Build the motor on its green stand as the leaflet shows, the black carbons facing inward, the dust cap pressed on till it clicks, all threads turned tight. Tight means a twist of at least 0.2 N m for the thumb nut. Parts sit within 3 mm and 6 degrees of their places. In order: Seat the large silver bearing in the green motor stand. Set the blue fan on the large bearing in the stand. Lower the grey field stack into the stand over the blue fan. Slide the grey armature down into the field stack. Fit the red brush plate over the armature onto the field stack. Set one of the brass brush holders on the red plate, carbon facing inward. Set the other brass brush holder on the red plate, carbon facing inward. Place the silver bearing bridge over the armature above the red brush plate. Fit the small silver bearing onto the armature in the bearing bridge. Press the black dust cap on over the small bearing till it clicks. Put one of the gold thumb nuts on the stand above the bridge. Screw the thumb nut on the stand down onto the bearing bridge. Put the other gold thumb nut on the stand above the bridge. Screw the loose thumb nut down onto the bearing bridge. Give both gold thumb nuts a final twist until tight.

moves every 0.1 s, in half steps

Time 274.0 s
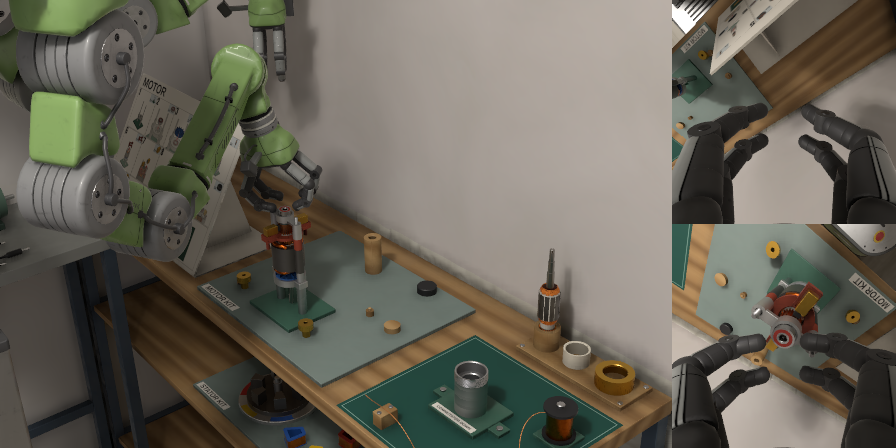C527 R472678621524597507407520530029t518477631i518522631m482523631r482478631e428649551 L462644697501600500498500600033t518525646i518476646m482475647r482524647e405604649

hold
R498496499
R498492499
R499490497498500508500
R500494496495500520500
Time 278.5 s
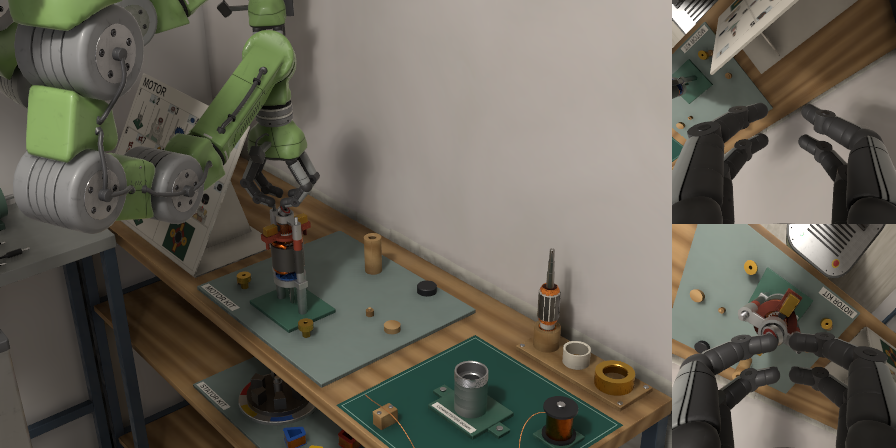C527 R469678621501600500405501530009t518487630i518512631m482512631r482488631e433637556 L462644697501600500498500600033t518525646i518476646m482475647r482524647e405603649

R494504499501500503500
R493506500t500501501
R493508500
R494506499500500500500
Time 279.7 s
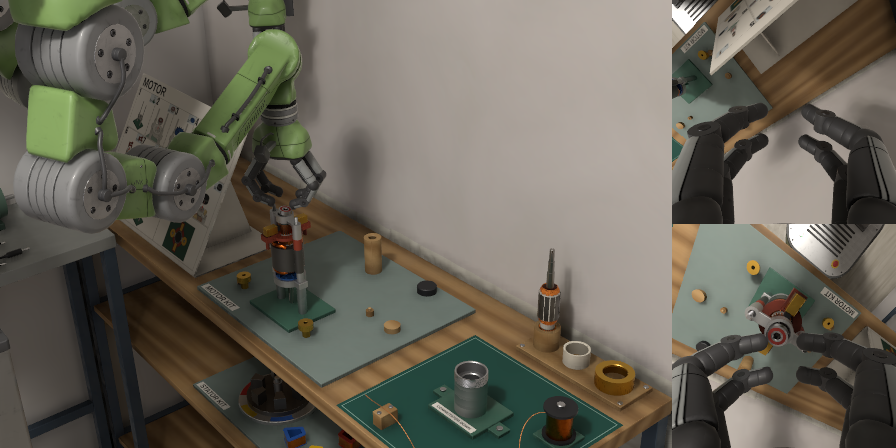C527 R471677620500600500405500530025t518478632i518519631m482520631r482480631e433637557 L462644697501600500498500600033t518525646i518476646m482475647r482524647e405603649

R505498496t500502499
R499500497
hold
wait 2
R499504497t500497500i500503500m500503500r500497500
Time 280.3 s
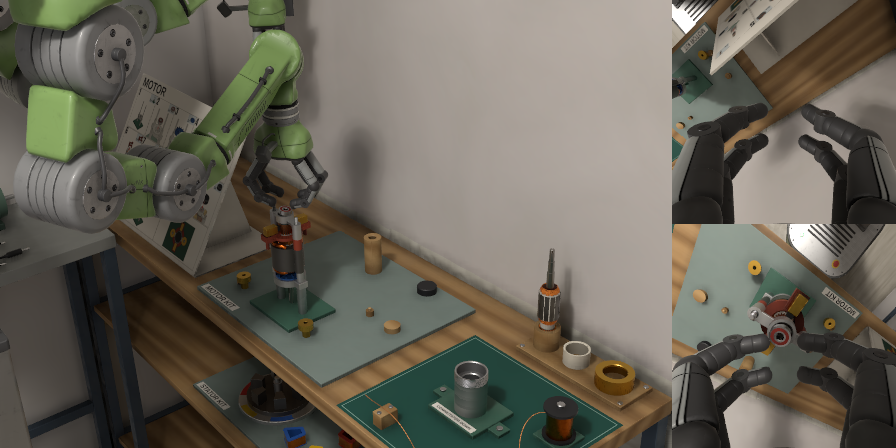C527 R471677620500600500405500530024t518480631i518520631m482520631r482480631e434637557 L462644697501600500498500600033t518525646i518476646m482475647r482524647e405603649

R500508496
R500510496501500498500
R499508497
R498506499
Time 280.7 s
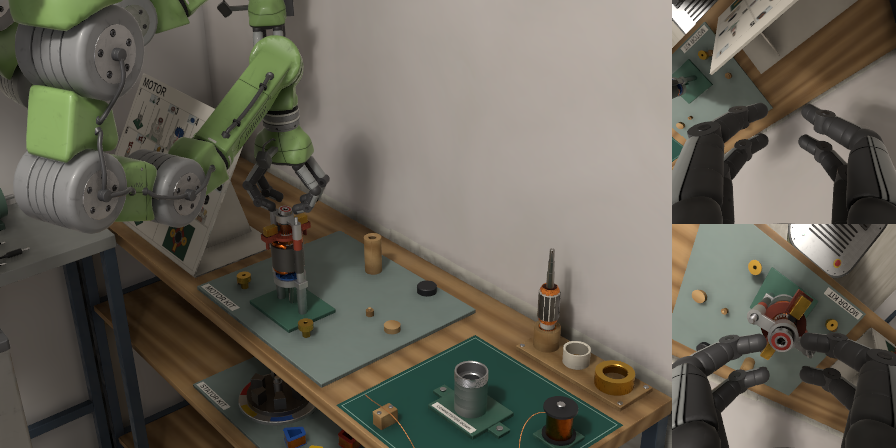C527 R471680620500600500405500530029t518477631i518523631m482523631r482477631e433638556 L462644697501600500498500600033t518525646i518476646m482475647r482524647e405603649

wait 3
R499500497
Rt500505500i500497500m500497500r500503500
R498500496t500507500i500495500m500495500r500505500
Ri500495500m500495500r500505500
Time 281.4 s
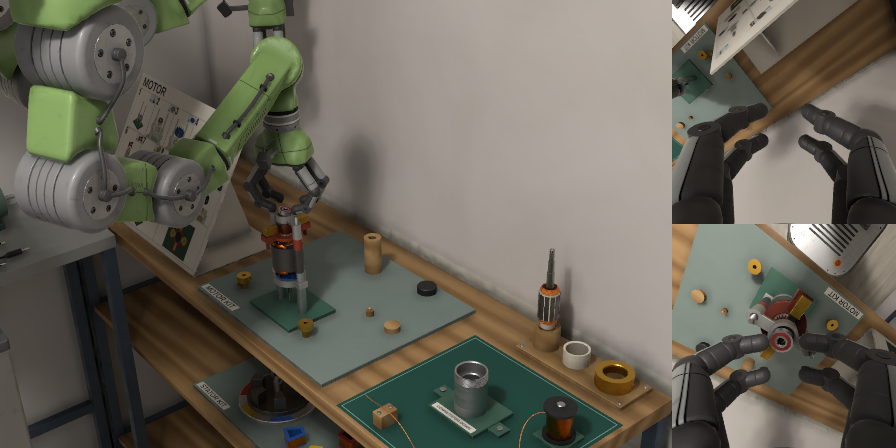C527 R471680620500600500405500530024t518481631i518521631m482521631r482479631e433638556 L462644697501600500498500600033t518525646i518476646m482475647r482524647e405603649

R499500497i500495500m500495500r500505500
Rt500497500i500495500m500495500r500505500
Ri500497500m500495500r500505500
Ri500500499m500495500r500505500
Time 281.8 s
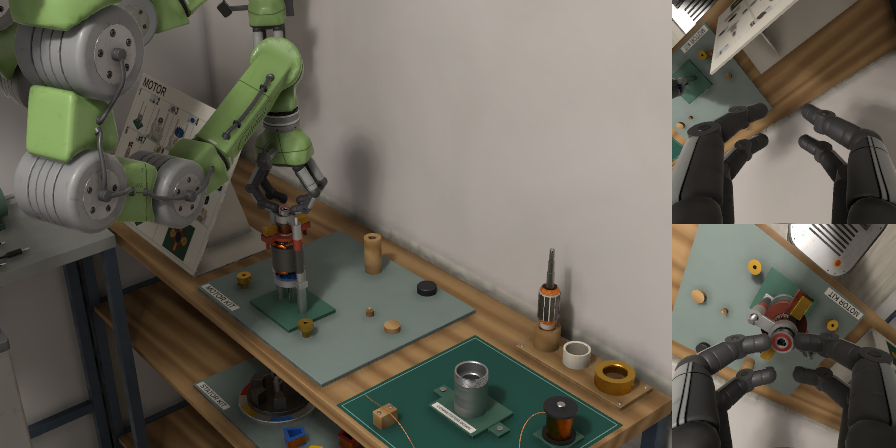C527 R471680620500600500405500530019t518481631i518516631m482515631r482485631e433639556 L462644697501600500498500600033t518525646i518476646m482475647r482524647e405603649

Rm500495500r500505500
Rm500495500r500505500
Ri500501500m500495500r500505500
Rm500495500r500506500
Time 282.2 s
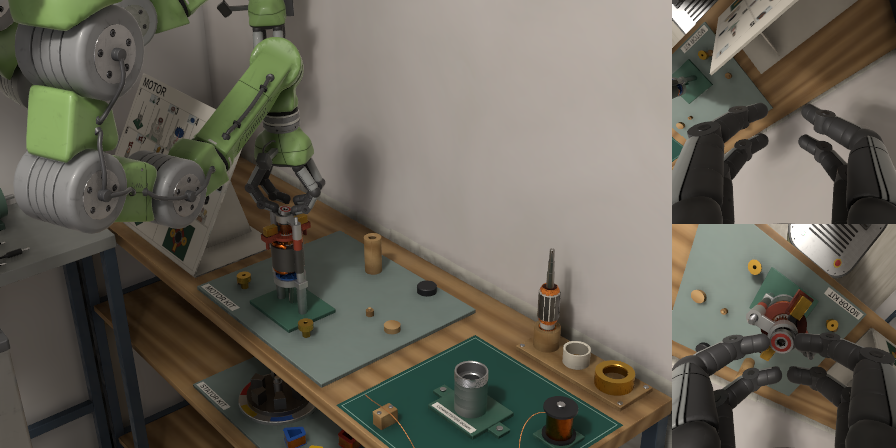C527 R471680620500600500405500530021t518480631i518517630m482510631r482491631e433639556 L462644697501600500498500600033t518525646i518476646m482475647r482524647e405603649

Rm500495500r500505500
Rt500505498i500497499m500498498r500502498
Rt500506498i500495498m500496497r500503497
Rt500507500i500496500m500497499r500502499
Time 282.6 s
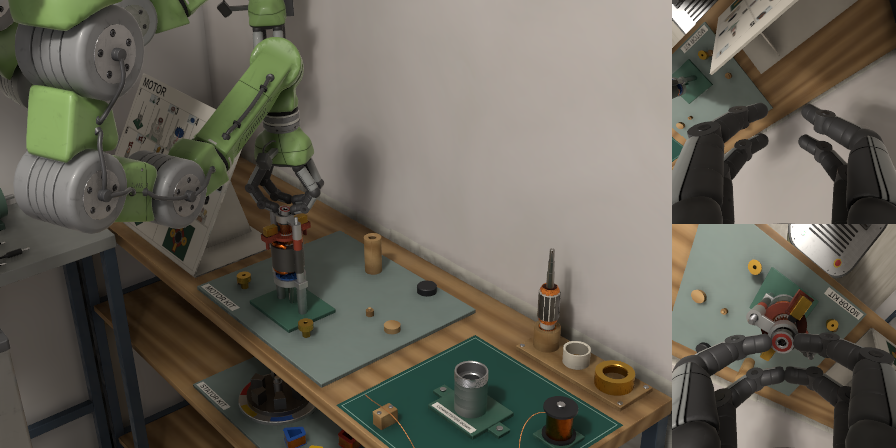C527 R471680620500600500405500530017t518483630i518516630m482507630r482493630e433639556 L462644697501600500498500600033t518525646i518476646m482475647r482524647e405603649

Rt500502500i500499500m500498500r500502499
Rt500503499i500496498m500496498r500505498
hold
hold
Rt500502499
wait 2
R497500498
hold
R497500498
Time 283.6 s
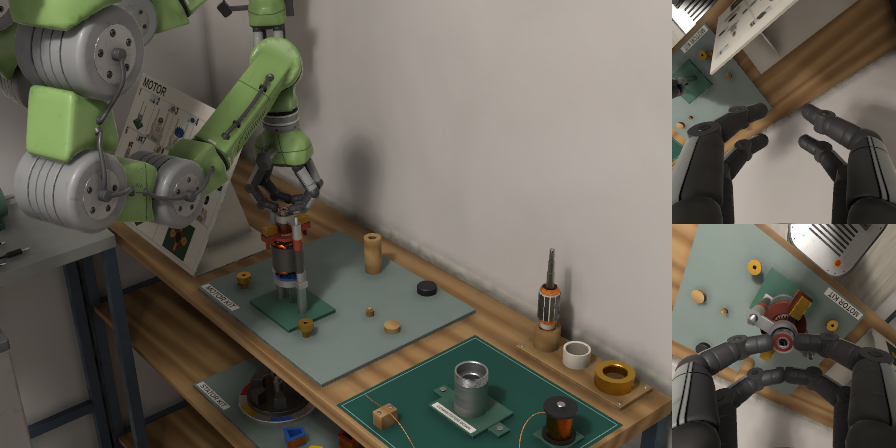C527 R471680620500600500405500530016t518484630i518516630m482506630r482494631e433639556 L462644697501600500498500600033t518525646i518476646m482475647r482524647e405603649

hold
R498500499
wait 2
R501500498
R502500497
R502500497
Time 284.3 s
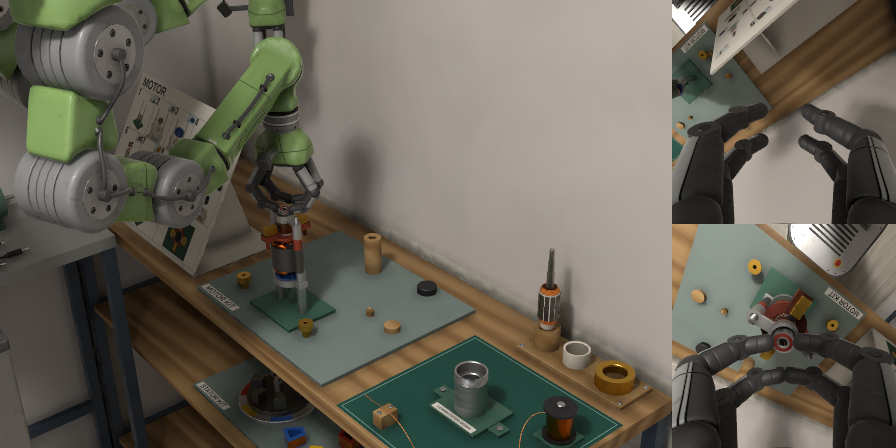C527 R471680620500600500405500530016t518484630i518516630m482506630r482494631e433639556 L462644697501600500498500600033t518525646i518476646m482475647r482524647e405603649

hold
R499498497
R499496497
hold
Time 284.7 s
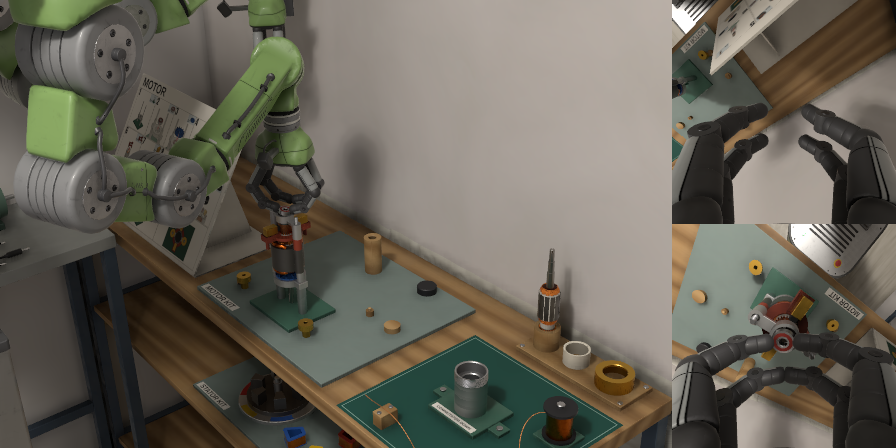C527 R472680620500600500405500530015t518484630i518516630m482506630r482494631e433638556 L462644697501600500498500600033t518525646i518476646m482475647r482524647e405603649

hold
R498498499
hold
hold
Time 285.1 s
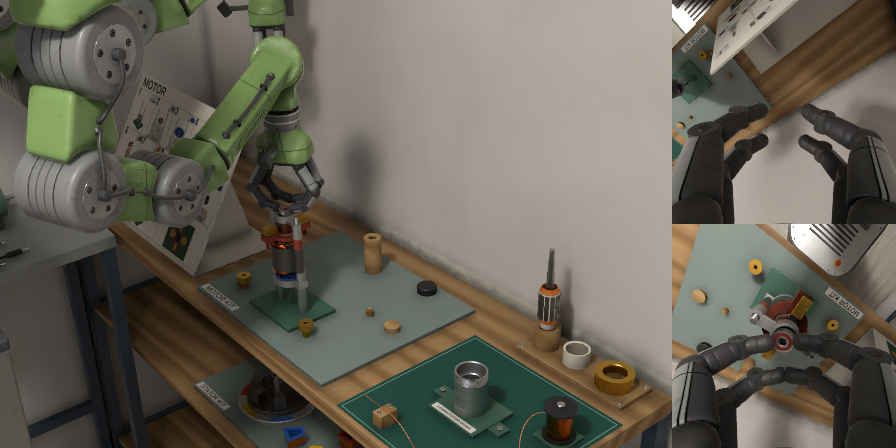C527 R472680620500600500405500530015t518484630i518515630m482506630r482494631e433638556 L462644697501600500498500600033t518525646i518476646m482475647r482524647e405603649

R497500498
R496500500
R494500499
R493500500
hold
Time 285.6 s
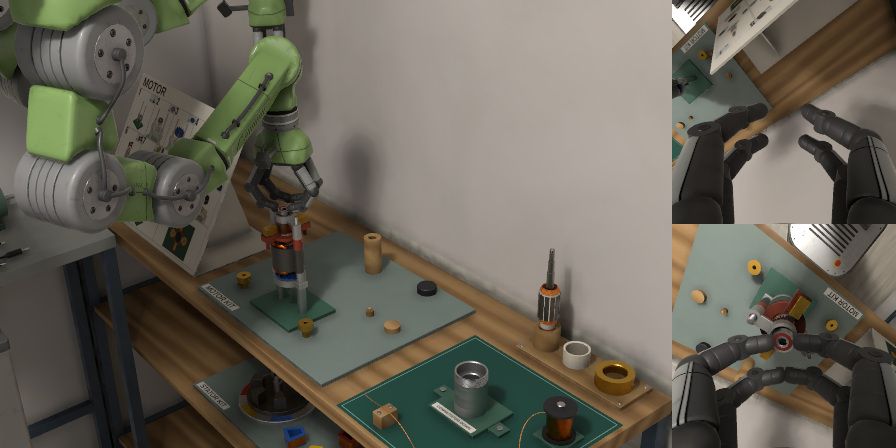C527 R471680620500600500405500530015t518484630i518515630m482506630r482494631e433638556 L462644697501600500498500600033t518525646i518476646m482475647r482524647e405603649

hold
Rt500504499i500496499m500495498r500505498
hold
R497502498
R497504498
R496506500
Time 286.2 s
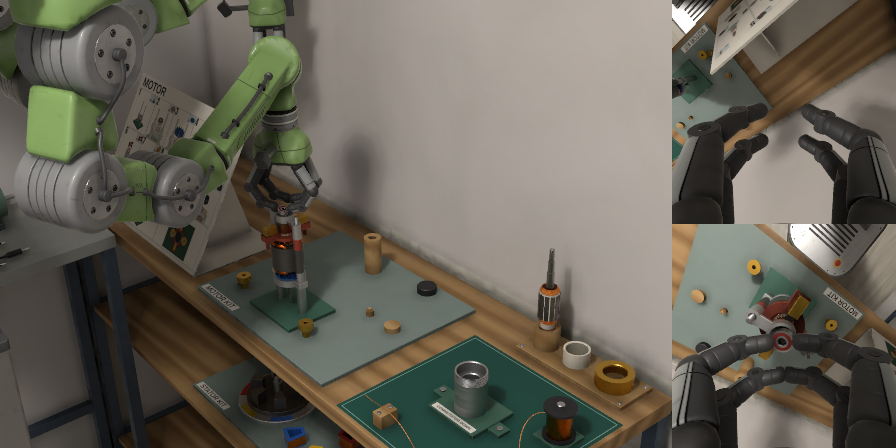C527 R471680620500600500405500530015t518484630i518515630m482506631r482494631e433638556 L462644697501600500498500600033t518525646i518476646m482475647r482524647e405603649

hold
hold
hold
R498504496i500495498m500494497r500506497
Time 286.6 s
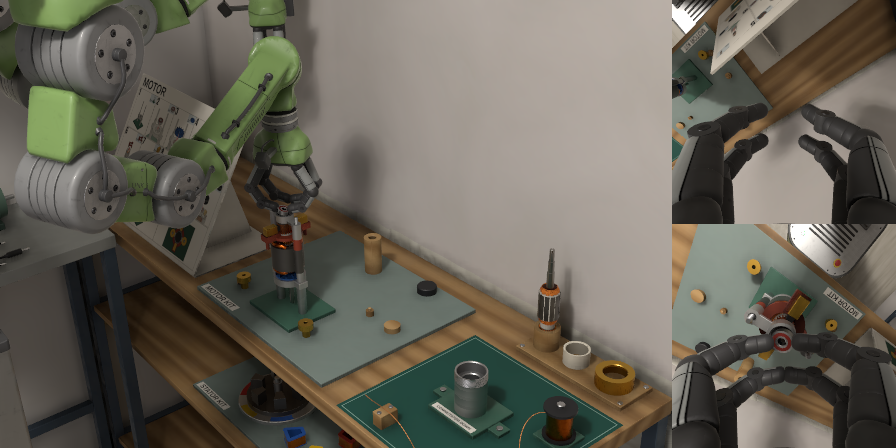C527 R471680620500600500405500530014t518484630i518514630m482506631r482494631e433638556 L462644697501600500498500600033t518525646i518476646m482475647r482524647e405603649

R500502496
Rt500504499
Rt500503499i500496499m500495498r500505498
R499502497500500500500t500501499i500499499m500498499r500502499
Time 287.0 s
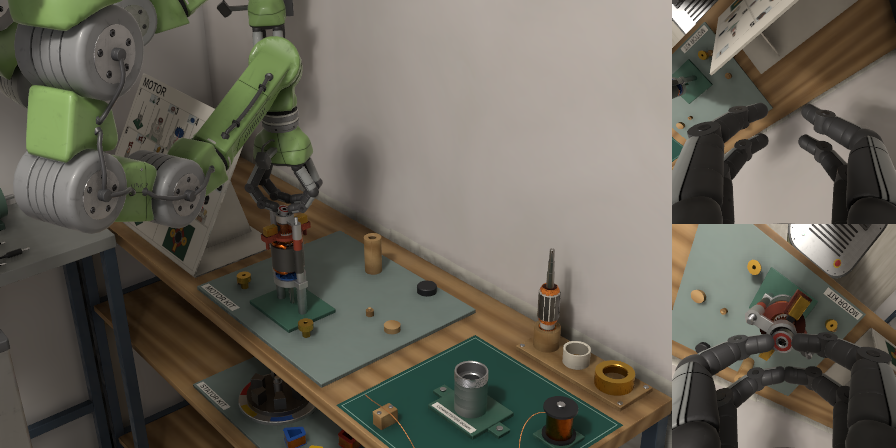C527 R471680620500600500405500530014t518484630i518514630m482506631r482494631e433638556 L462644697501600500498500600033t518525646i518476646m482475647r482524647e405603649

Rt500499500i500501500m500501500r500499500
Rt500498500
Rt500498500i500502500m500502499r500498499
Rt500497500i500503500m500502499r500498499
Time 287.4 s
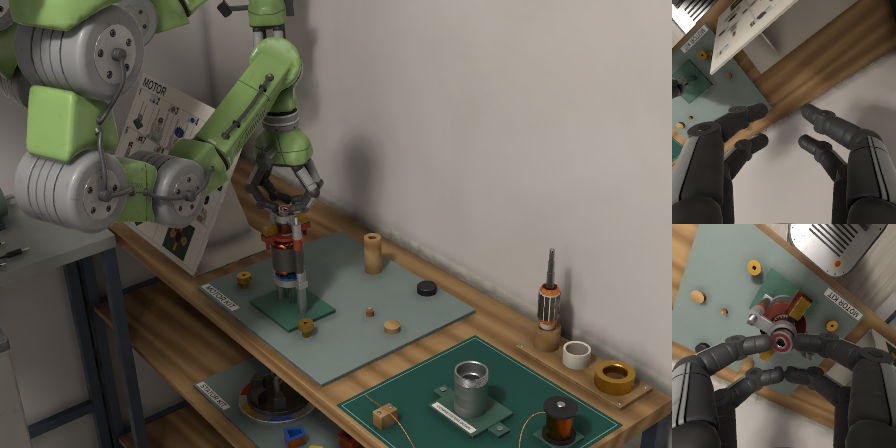C527 R471680620500600500405500530018t518482630i518516630m482508631r482492631e433639556 L462644697501600500498500600033t518525646i518476646m482475647r482524647e405603649

Rt500494500i500506500m500507499r500493499
Rt500491501i500508501m500514500r500486500
Ri500506500
Rt500499500i500502500
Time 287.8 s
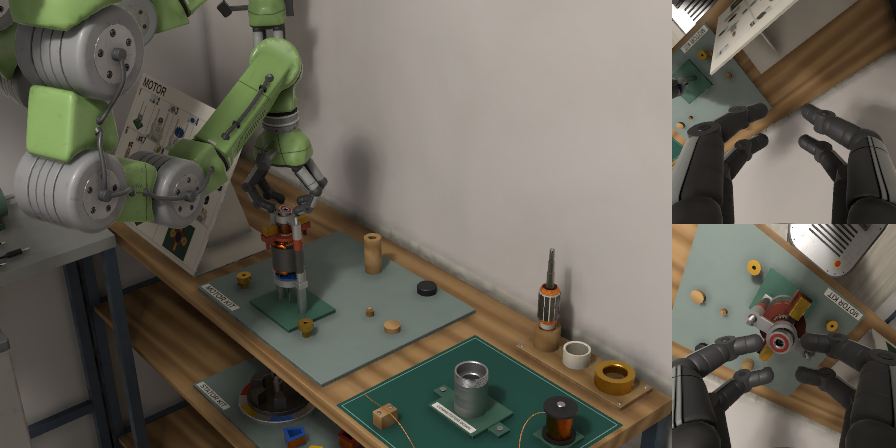C527 R471680620500600500405500530033t518474631i518523630m482520630r482480631e433639556 L462644697501600500498500600033t518525646i518476646m482475647r482524647e405603649

Rt500504500i500499500
hold
hold
hold
hold
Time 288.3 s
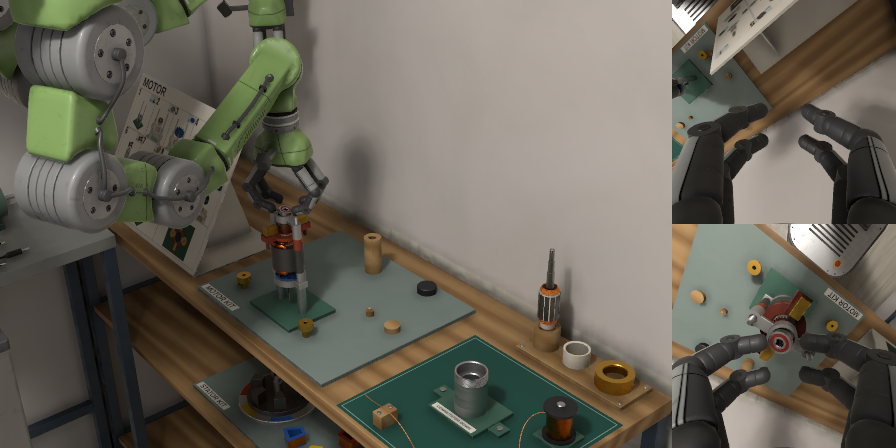C527 R471680620500600500405500530028t518478631i518522630m482522631r482478631e433639556 L462644697501600500498500600033t518525646i518476646m482475647r482524647e405603649

R498490499
R498482499
R499482497
R500488496
